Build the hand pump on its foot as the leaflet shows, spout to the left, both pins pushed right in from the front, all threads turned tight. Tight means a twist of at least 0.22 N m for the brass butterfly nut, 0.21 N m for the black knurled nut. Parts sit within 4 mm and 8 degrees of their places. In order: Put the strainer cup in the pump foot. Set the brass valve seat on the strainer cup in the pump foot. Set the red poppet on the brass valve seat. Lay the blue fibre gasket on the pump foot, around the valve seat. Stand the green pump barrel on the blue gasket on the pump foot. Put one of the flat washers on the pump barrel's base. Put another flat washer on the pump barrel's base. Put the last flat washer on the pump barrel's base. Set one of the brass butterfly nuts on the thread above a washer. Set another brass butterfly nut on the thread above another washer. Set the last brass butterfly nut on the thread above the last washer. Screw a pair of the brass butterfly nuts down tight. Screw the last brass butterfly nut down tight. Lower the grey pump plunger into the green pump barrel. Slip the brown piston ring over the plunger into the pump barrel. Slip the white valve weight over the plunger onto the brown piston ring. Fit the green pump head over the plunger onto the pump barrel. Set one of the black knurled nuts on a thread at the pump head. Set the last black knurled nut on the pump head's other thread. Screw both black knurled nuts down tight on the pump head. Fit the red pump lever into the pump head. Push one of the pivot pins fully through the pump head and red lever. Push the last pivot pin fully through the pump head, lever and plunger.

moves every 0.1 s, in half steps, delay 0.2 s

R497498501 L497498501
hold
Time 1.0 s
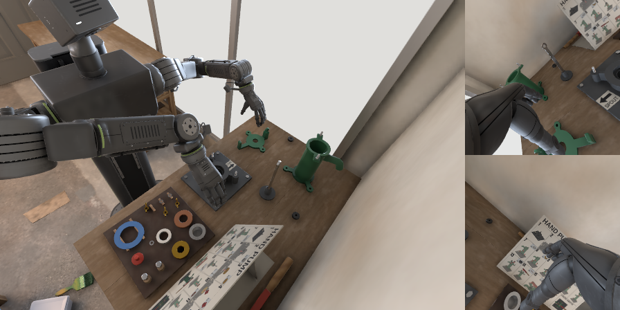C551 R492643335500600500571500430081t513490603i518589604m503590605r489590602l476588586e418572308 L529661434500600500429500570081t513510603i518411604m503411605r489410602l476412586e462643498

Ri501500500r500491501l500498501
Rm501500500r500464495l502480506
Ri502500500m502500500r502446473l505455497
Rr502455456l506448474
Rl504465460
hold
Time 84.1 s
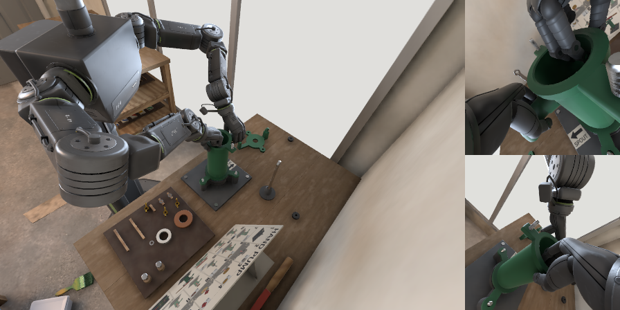C551 R489652382508600496569498572005t513529603i521547605m506547605r491536547l482535543e448576302 L509664402500600500428500570005t514471603i517451604m504455603r489444602l476441592e481607493

Rt500493501m499509501r500499505l500499503 Lt499517502i500485501m500482502r500489500l501489499
Rt500495501l501498504 Lt499512501m500485501r500493500l501493499
Rr500500502l500499504 Lt500505501r500498500l500499499
Ri499501500m500501500r500500502 Lt500501500i500498500m500496500l500502500
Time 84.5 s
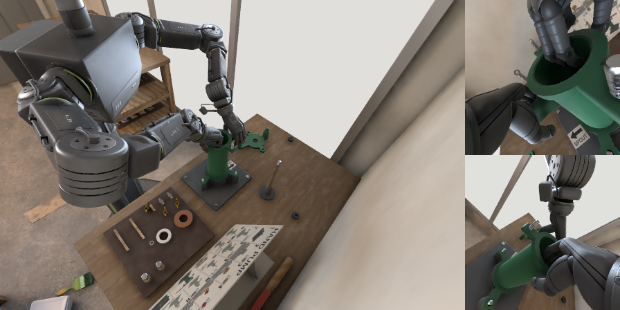C551 R489652382508600496569498572023t513521604i521557605m506557605r491534550l482534545e448576302 L509664402500600500428500570034t513485604i517438605m504440605r489433602l477430592e481607493

Rl500500503 Li500499500
Rr500500502l501500501
Rl501500501
Rr500500502l501500501
Rl500500501
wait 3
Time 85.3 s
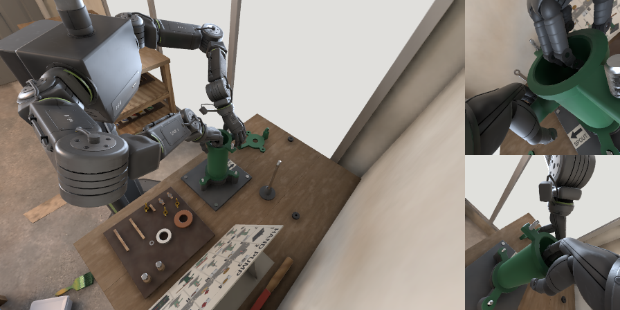C551 R489652382508600496569498572026t513520604i520559605m505559605r491534555l482533550e448576302 L509664403500600500428500570041t513488604i518434605m504434605r489433602l477431592e481607493

hold
L499498502
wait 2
R497482501 L499484502
R497468501 L499468502e503478502
R496454502 L497456501e504470505
R496452502e489456507 L497452501
R496450502e487456506 L497450501
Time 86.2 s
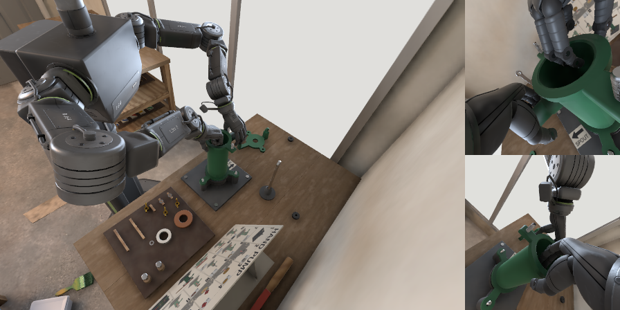C551 R489649382508600496569498572026t513520604i520559605m505559605r491534555l482533550e447574302 L509661403500600500428500570041t513488604i518434605m504434605r489433602l477431592e481606493

R497454501 L498452499
R497468501 L498466499
R497482501
L497494501
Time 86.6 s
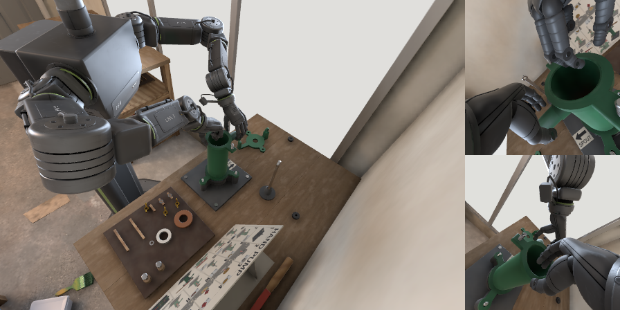C551 R489641382508600496569498572026t513520604i520559605m506559605r491534555l482533550e445567303 L509653403500600500428500570041t513488604i518434605m504434605r489433602l477431592e482600494

hold
L499498502
hold
Rt500499500i500502501
Rt500493501i499509502m499493495
Rt500482501i497520501m499481481
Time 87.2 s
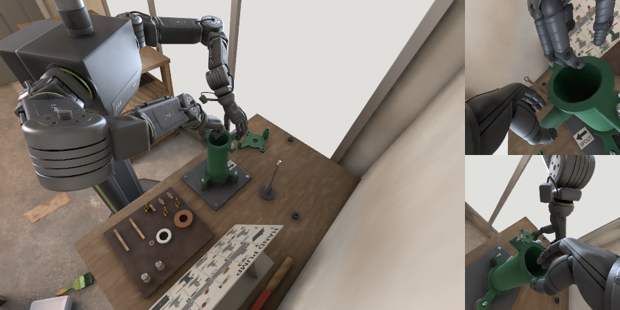C551 R489640382508600496569498572026t513520604i520559605m506559605r491534555l482533550e444566303 L509652403500600500428500570041t513488604i518434605m504434605r489433602l477431592e482599494

Rt500474500i496525499m499480468
Rt500476498i495522497m500487467
Ri495512497m501495478
Ri497505498m501498490
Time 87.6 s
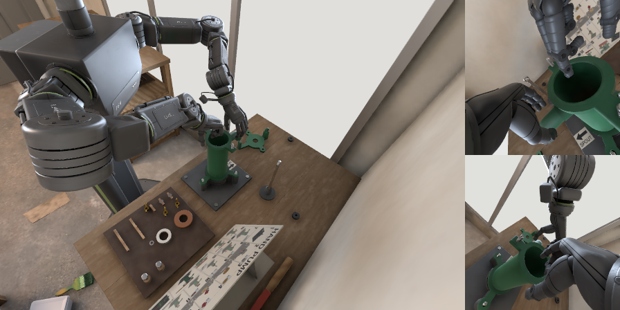C551 R489640382508600496569498572047t513500606i517581606m504539581r491534555l482533550e444566303 L509652403500600500428500570041t513488604i518434605m504434605r489433602l477431592e482599494

Rm501499494
hold
R487496486499496502500t500504501i500490499e486506485 L500486507500498500500
R468490459499488502500t500509500i500484492e451520453 L506462522500494500500
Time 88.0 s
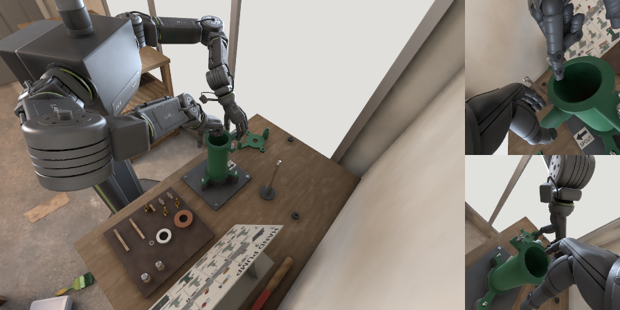C551 R489640382508600496569498572060t512490603i513589604m505536564r491534555l482533550e444566303 L509652403500600500428500570041t513488604i518434605m504434605r489433602l477431592e482599494

R447484428499480502500t500512495i500483488e410540423 L516454548500490500500
R429478406501474503500t500513489i500488488e376562408 L528466580500488500500
R421478397501472503500t500511487i500490494e352572408 L538494607500486500500
R419484393500468504500t500510490i501490498e345584425 L544518620500486500500
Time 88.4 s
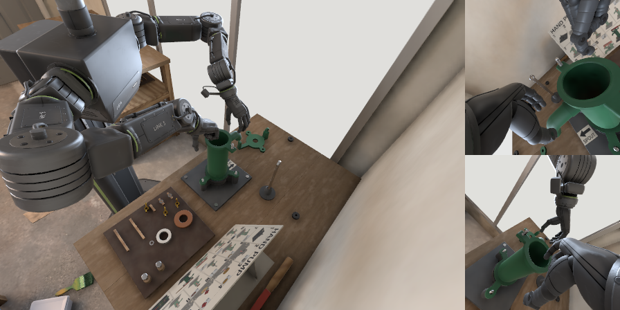C551 R484638374507600496564499577040t512501602i513571595m506536563r491534555l482533550e438569296 L511647407500600500426500567041t513488604i518434605m504434605r489433602l477431592e481597497

R418502395500466504500t501511495i501495500 L543542622500486500500
R419522396500464504500t501511498i500495500 L542560616500486500500
R425548402500462504500t500503499i500498499 L539570605500486500500
R434572411499462506500t500507498i501490496m500500498r500500499l501500498 L534570593500488500500
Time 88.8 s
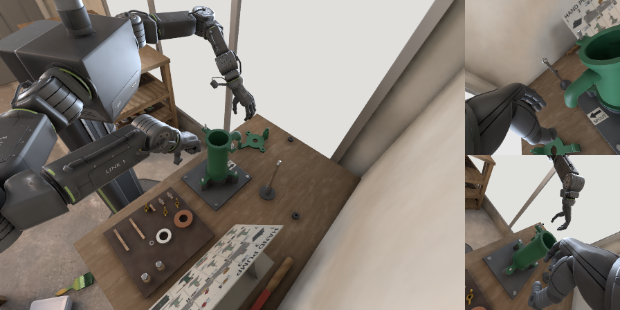C551 R472636359507600497552499585024t513512591i514562591m506536563r491534555l482533550e412582283 L517649424500600500421500562041t513488604i518434605m504434605r489433602l477431592e473597510

R442592420499464506500t500499500i500498500m499500500r500499500l501500500 L524556571502490501500
R450606430499466506500t501501500 L514534543
R454614436500468504500t501500501i500501502m500500501r500500501l500500501 L505514519
R456616440498470503500t501509498i502491497m500500498r500500499l500500499 L500502504501500498500
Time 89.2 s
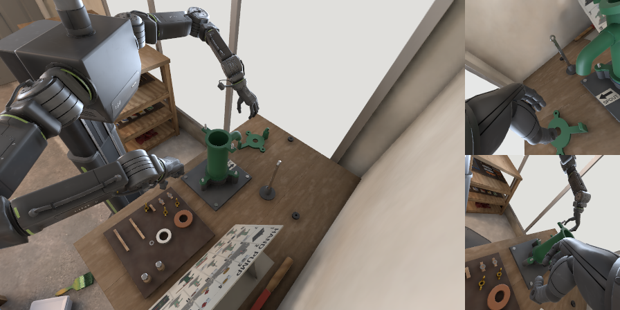C551 R461646343505600499533499595013t513520589i515555589m505536562r491534555l482533549e392594281 L523660440500600499417500556041t513488604i518434605m504434605r489433602l477431592e466601517

R458618441498470503500t500501500i500501500m501500500r500500501l500501500
R458616441498470503500t500500501l501500500
R460616442498468503500t500497501m500500501r500500501l500500501
R460616442499468502500
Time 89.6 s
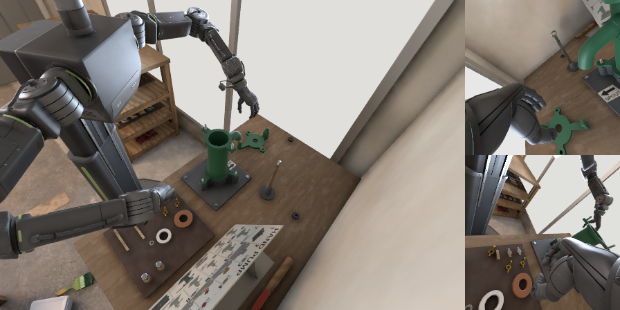C551 R453668332502600500513500599010t514523589i515554590m505536562r491534555l482533550e389596281 L524662442500600500417500555041t513488604i518434605m504434605r489433602l477431592e465601517

R459616444499468502500e548516500 Le499500497
R459618444499470502500e554526503
R463612451499474502500
R474604464499480502500
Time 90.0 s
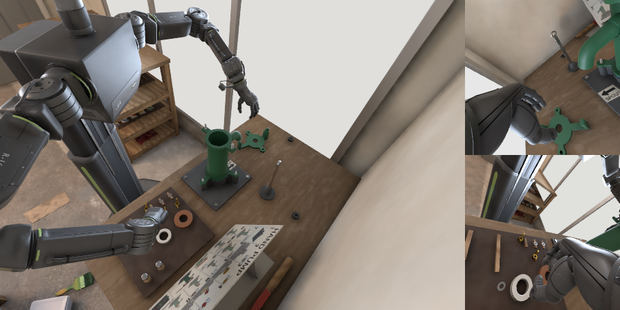C551 R447686323501600500497500600014t514521590i514558591m505536562r491534556l482533550e395597281 L524662442500600500417500555041t513488604i518434605m504434605r489433602l477431592e465601517

R484580479
R492546491 L499500502
R495518497498498499500
R497502501
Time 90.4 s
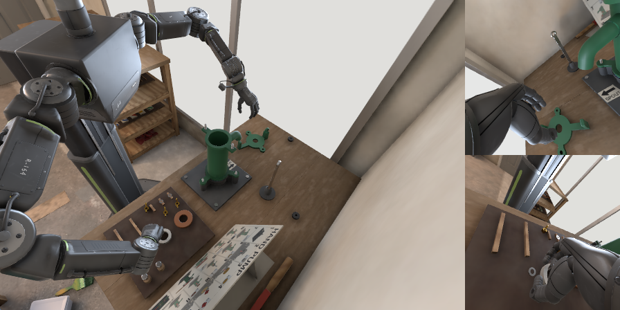C551 R442705316499600501484499599014t514520590i514558591m505536562r491534556l482533550e405602282 L524662442500600500417500555041t513488604i518434605m504434605r489433602l477431592e465601517

hold
hold
hold
hold
R497510505
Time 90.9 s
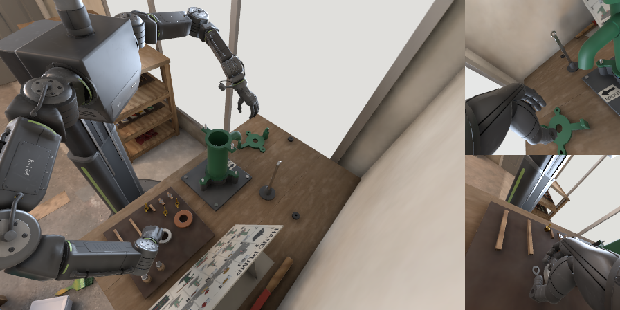C551 R442706316500600500484500599014t514520590i514558591m505536562r491534556l482533550e406603282 L524662442500600500417500555041t513488604i518434605m504434605r489433602l477431592e465601517

R496518507
R494524506
R498522503
hold
R500506500
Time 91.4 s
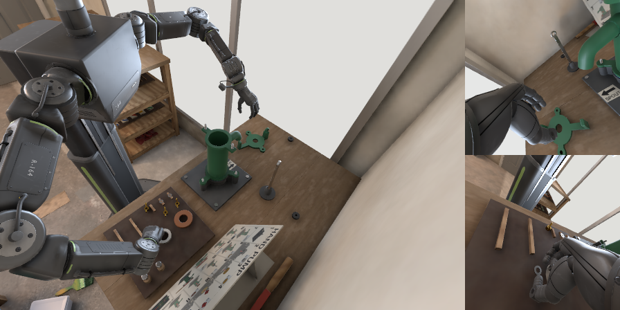C551 R442708316500600500484500599014t514520590i514558591m505536562r491534556l482533550e407605282 L524662442500600500417500555041t513488604i518434605m504434605r489433602l477431592e465601517

hold
hold
hold
Rt500505500i500496501
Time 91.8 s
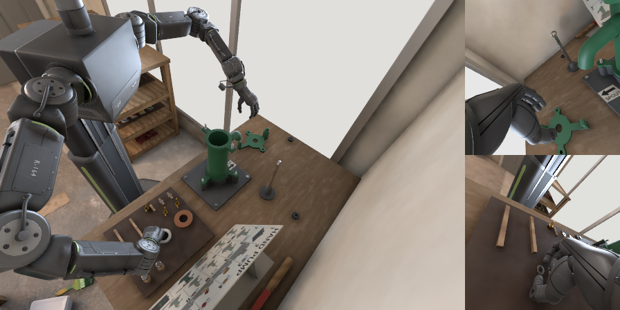C551 R441710317500600500484500599014t514521590i514558591m505536562r491534556l482533550e408606283 L524662443500600500417500555041t513488604i518434605m504434605r489433602l477431592e465601517

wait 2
Ri500496501
R498502499i500496501
Rt500501501
Rt500502501i500496501
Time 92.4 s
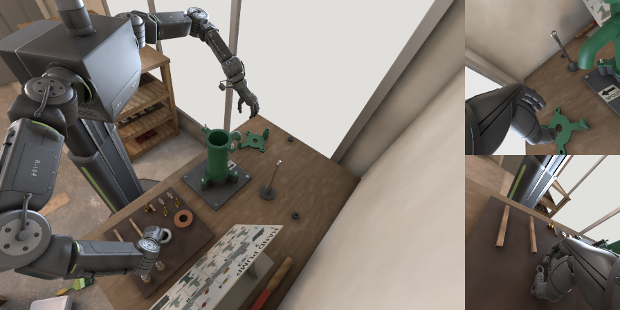C551 R442710317500600500484500599007t514525590i515554591m505536562r491534556l482533550e408606283 L524662443500600500417500555041t513488604i518434605m504434605r489433602l477431592e465601517

Rt500503500i500496501
Ri500496501
Rt500503500i500495501
Rt500499500i500499500
Rt501502498i501497498m500500499r500500498l500500498
Ri501497498m500500497l501500498
Rt501504498i501495498r500500497
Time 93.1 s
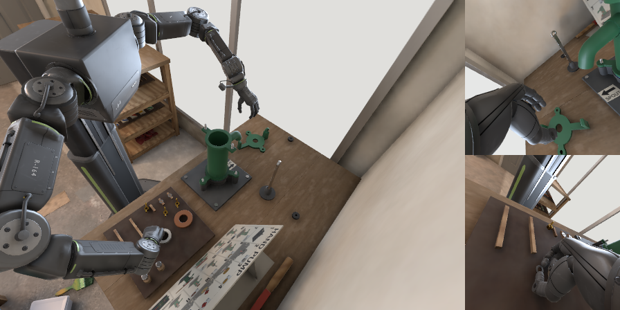C551 R442710317500600500484500599004t514527591i515550592m505536562r491534556l482533550e408606283 L524662443500600500417500555041t513488604i518434605m504434605r489433602l477431592e465601517

Rt500504499m500500497l501500498
Ri500496499m500500497r500500498
Rr500500498l500500498
hold
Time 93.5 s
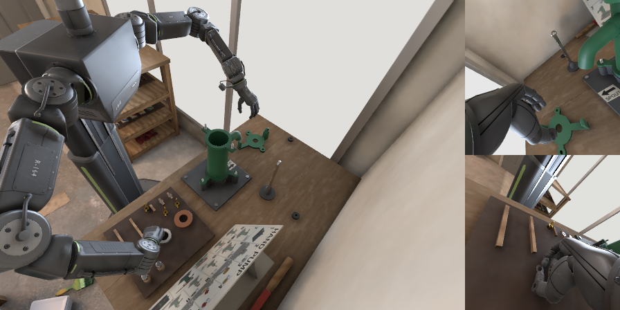C551 R442710317500600500484500599004t515527590i515550591m505536559r492533553l482533548e408606283 L524662443500600500417500555041t513488604i518434605m504434605r489433602l477431592e465601517

Rm500500498r500500498l500500498
hold
R498496499
R497478498m500501498r500501498l500501499
R492458491500502500500
R478452462500506500500
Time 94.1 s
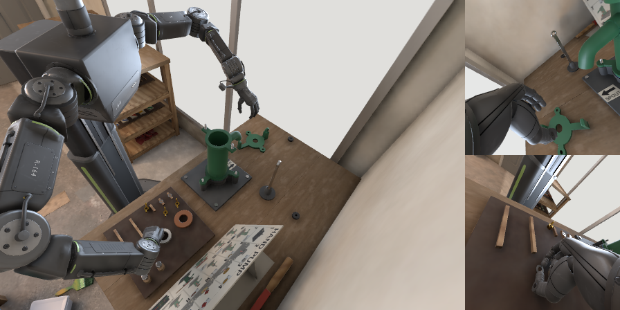C551 R442710317500600500484500599004t514527590i515550591m505536555r492533550l482533545e408606283 L524662443500600500417500555041t513488604i518434605m504434605r489433602l477431592e465601517

R464456438500514500500t500502499i500497499m500500501r500501500
R474466453500526500500m500500502
R496474491500538500500t500503499r500501501l500500501
R523478532500544500500
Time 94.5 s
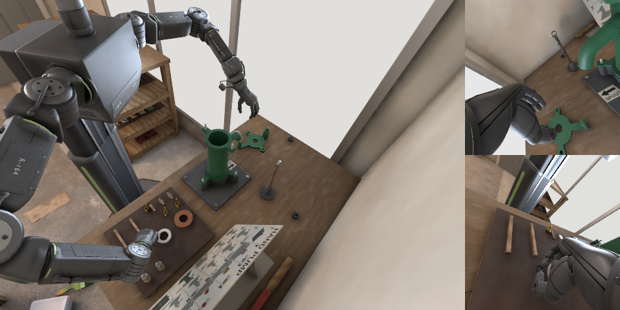C551 R438703310500600500488500599004t514527590i515550592m505537554r492534549l482534545e400602281 L524662442500600500417500555041t513488604i518434605m504434605r489433602l477431592e465601517

R539480557500548500500m500500501
R545480570500548500500
R548482574500548500500r500500501
R548482574500548500500
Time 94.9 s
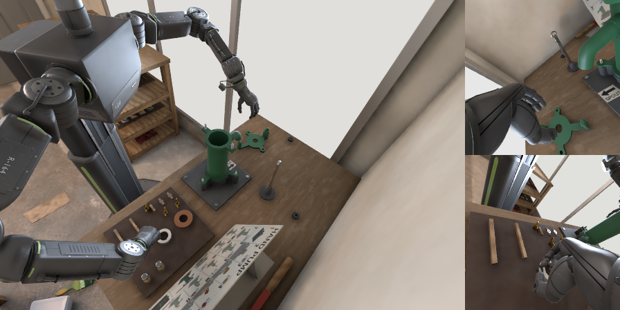C551 R442699314499600500514500599004t514527591i515550592m505537556r492535550l482534545e395599281 L524662442500600500417500555041t513488604i518434605m504434605r489433602l477431592e465601517

R548482574501548498500i501496498
R548482574499550497500r500500499
R547482575499550497500t501504498i501495498m500500499
R546480577501548498500r500500498l500500499
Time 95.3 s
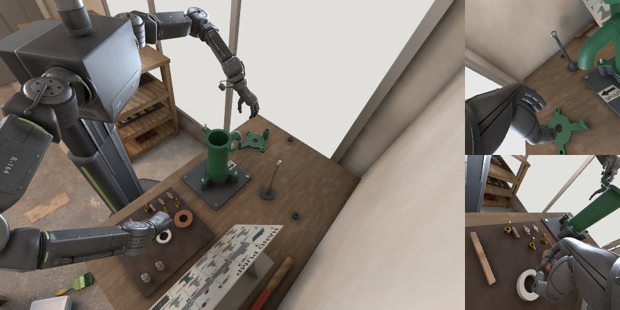C551 R450696326499600499540501592004t514527591i515550592m505537556r492535551l482534546e397600281 L524662442500600500417500555041t513488604i518434605m504434605r489433602l477431592e465601517

R547480575503548499500m500500498
R547480575503548499500t500504498
R549482575501550498500t499503499i500497499m501500500
R550480573500550496500m500500501r500500501
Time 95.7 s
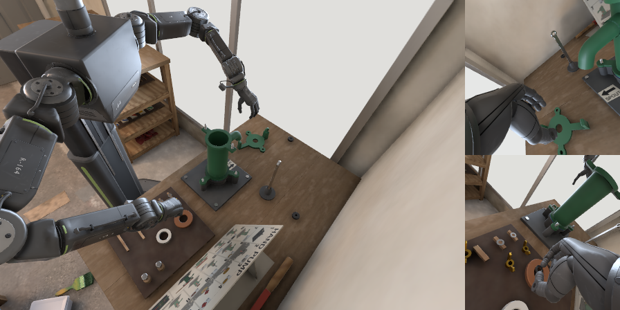C551 R458694339498600499564502577004t515527591i515550592m505537555r492535549l482534545e402601281 L524662442500600500417500555041t513488604i518434605m504434605r489433602l477431592e465601517

R551480571500552496500m500500502l501500501
R550480573500552496500
R550480573502552497500i501496498
R550480573501550498500t501505498i501495497
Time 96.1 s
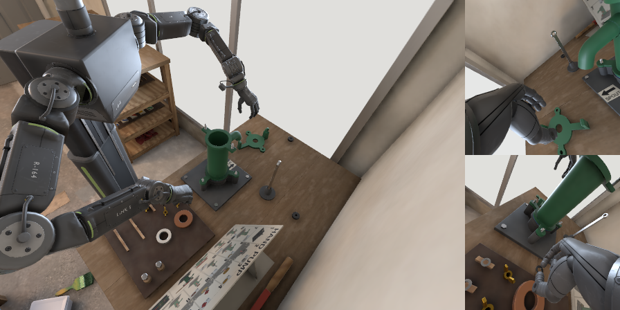C551 R466691351499600499583501556004t514527591i515550592m506537556r492535550l482534545e409609284 L524662442500600500417500555041t513488604i518434605m504434605r489433602l477431592e465601517

R548480574501550498500m500500499l500500499
R548482574498550499500r500500499
R546484573498548499500m500500498
R539502560498540499500l500501499
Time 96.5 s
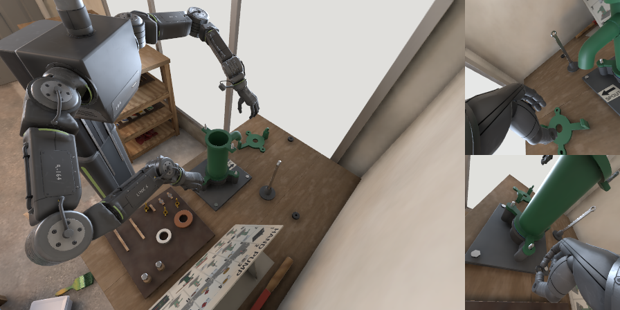C551 R475688363499600500595501530004t515527591i515550592m505537556r492535550l482534545e420619289 L524662443500600500417500555041t513488604i518434605m504434605r489433602l477431592e465601517

R529522546501530498500
R515528527501518498500t500504498i501496498
Rm500500501l500500501
Rm500500502r500500501l500499501
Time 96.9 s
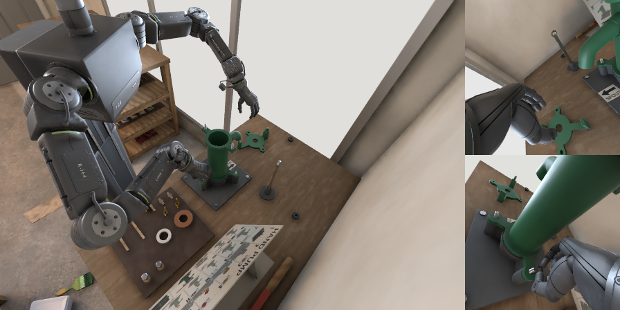C551 R482689373499600500600501508004t515527591i515550592m506537554r492535549l482535544e431630300 L525662443500600500417500555041t513488604i518434605m504434605r489433602l477431592e465601517

Rl500499502
hold
hold
hold
hold
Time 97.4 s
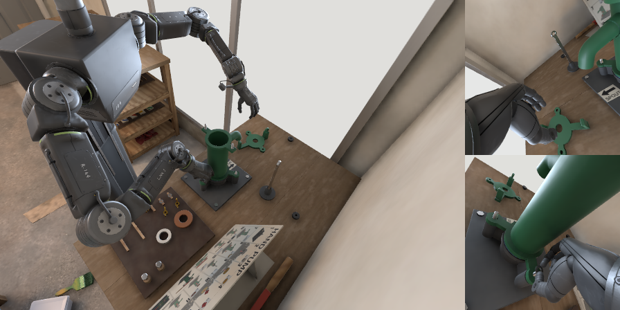C551 R482690374500600500600500506004t515527591i515550592m505537556r492535550l482534545e432632302 L524662443500600500417500555041t513488604i518434605m504434605r489433602l477431592e465601517

R499500497
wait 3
R498498496498500499500
R498496496498500496500
R498496496
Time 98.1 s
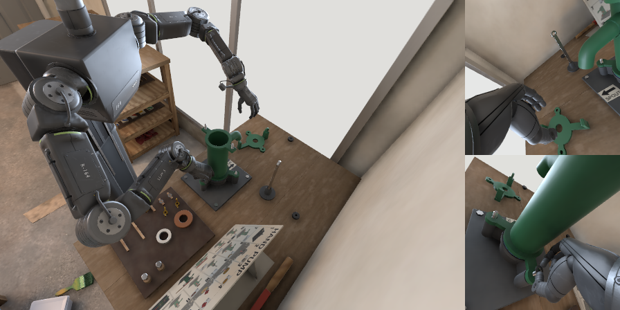C551 R482690373500600500600500506004t515527591i515550592m505537556r492535550l482534546e432632302 L524662443500600500417500555041t513488604i518434605m504434605r489433602l477431592e465601517

R497498498
hold
hold
hold
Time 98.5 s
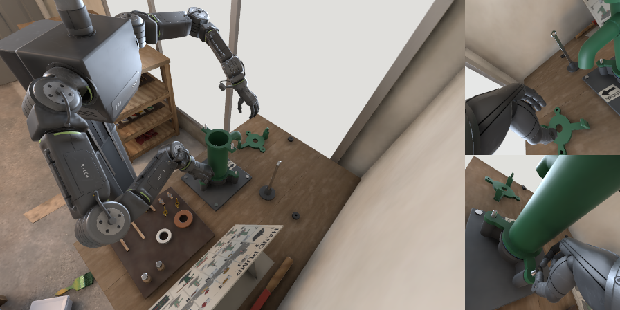C551 R482690373501600499600499506004t515527591i515550592m505537556r492535550l482534546e431632302 L524662443500600500417500555041t513488604i518434605m504434605r489433602l477431592e465601517

R498504499
R498510499
R498510499
hold
hold
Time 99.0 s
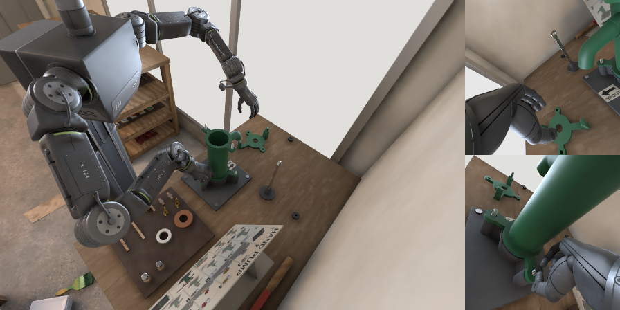C551 R482691373502600499600499506004t515527591i515550592m505537556r492535550l482534546e431633302 L524662443500600500417500555041t513488604i518434605m504434605r489433602l477431592e465601517

hold
Rt500503499i500497499m500500501r500500501
Rt500501500i500499500m500500501r500500501
Rt500499500i500501500m500500499r500500499
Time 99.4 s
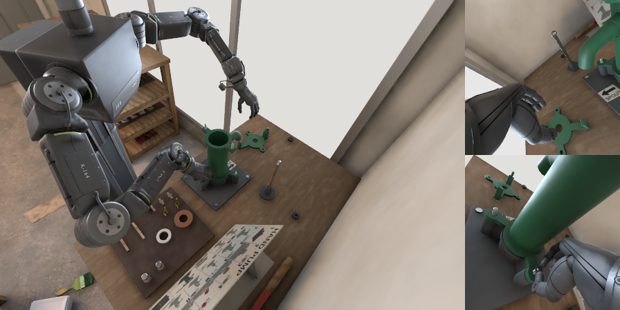C551 R482692373502600499600499506004t515527591i515549592m505537556r492535550l482534546e431633302 L524662443500600500417500555041t513488604i518434605m504434605r489433602l477431592e465601517

Rt500498500i500502500m500500499r500500499
Rt500496500i500506500m500500501r500500501l500500501
Rt500498500i499505500m500500504l500499502
Rm500500505l501499502
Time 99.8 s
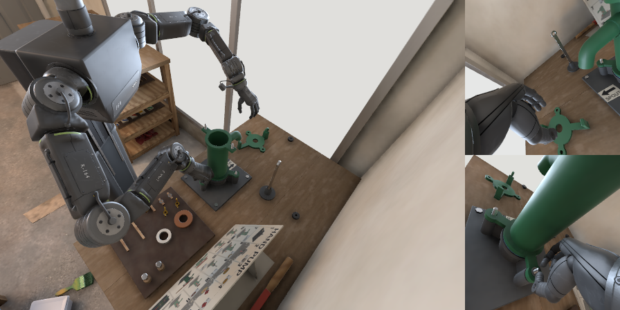C551 R482692373502600499600499506005t515526591i515550592m506537556r492535550l482534546e431633302 L524662443500600500417500555041t513488604i518434605m504434605r489433602l477431592e465601517

Rm500500504r500500502l501499502
hold
Rl500500502
Rm500500501r500500502
hold
